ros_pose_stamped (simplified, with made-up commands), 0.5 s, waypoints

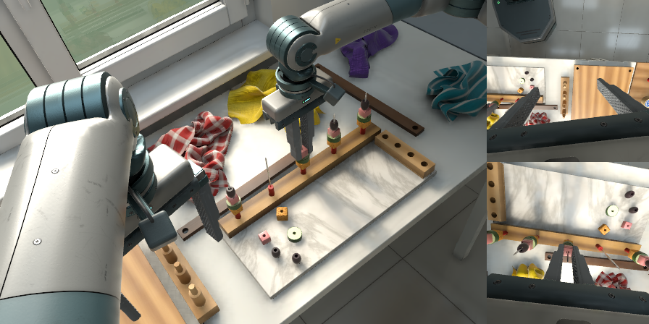R 620 -23 110, 0 0 -100, 18 98 0, 18. L 507 349 301, 0 0 -100, 0 100 0, 128. Camera 219 409 780, 54 -38 -76, -70 -69 -15
right_pose: {position: {x: 0.6196, y: -0.0233, z: 0.1101}, orientation: {x: -0.092, y: -0.996, z: 0.000, w: 0.001}}
right_gripper: {position: 0.0181}
left_pose: {position: {x: 0.5072, y: 0.3488, z: 0.3013}, orientation: {x: 0.001, y: -1.000, z: 0.001, w: 0.000}}
left_gripper: {position: 0.1280}

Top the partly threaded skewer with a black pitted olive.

right_pose: {position: {x: 0.6110, y: -0.0212, z: 0.1119}, orientation: {x: -0.092, y: -0.996, z: 0.000, w: 0.001}}
right_gripper: {position: 0.0301}
left_pose: {position: {x: 0.5072, y: 0.3487, z: 0.3013}, orientation: {x: 0.001, y: -1.000, z: 0.001, w: 0.000}}
